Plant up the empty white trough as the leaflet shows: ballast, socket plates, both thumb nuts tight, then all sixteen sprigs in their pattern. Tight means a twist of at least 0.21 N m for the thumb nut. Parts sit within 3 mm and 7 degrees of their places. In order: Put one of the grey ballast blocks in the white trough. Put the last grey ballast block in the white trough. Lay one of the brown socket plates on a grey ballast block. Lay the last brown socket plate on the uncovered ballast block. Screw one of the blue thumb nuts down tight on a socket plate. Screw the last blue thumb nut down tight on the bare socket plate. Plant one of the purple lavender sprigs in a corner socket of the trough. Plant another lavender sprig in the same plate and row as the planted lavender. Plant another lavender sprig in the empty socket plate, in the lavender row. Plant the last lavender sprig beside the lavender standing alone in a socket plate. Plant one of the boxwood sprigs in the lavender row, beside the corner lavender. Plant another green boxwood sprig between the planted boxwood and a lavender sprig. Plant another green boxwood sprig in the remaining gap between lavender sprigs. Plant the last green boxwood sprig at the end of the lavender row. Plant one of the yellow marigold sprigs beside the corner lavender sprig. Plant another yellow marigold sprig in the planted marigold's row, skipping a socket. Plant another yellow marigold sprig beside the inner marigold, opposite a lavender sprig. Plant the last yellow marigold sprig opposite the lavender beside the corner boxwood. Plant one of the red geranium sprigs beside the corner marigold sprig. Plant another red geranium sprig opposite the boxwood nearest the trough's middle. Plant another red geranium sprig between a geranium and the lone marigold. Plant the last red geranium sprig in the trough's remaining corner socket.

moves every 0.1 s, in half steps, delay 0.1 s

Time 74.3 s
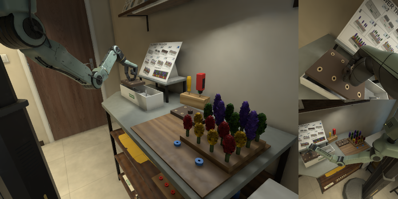C522 R460574565502600501585498553012t520533649i521575650m508554576r486551567e414550468

hold
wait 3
R498498499
hold
hold
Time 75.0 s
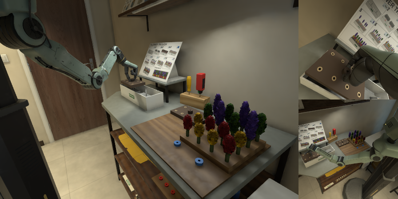C522 R460575565502600501585498553012t520533649i521575650m508554576r486551567e414550468

hold
R502500500500498500500
R502504500500496502500
R502508500
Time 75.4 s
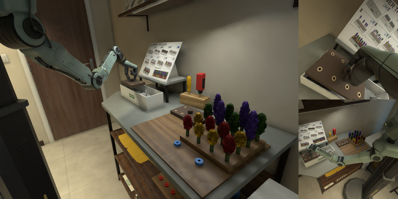C522 R460575565501600501584499554012t520533649i521575650m508554576r486551567e414551468

R502512500500498500500
R500514500
R500514500
R500508498
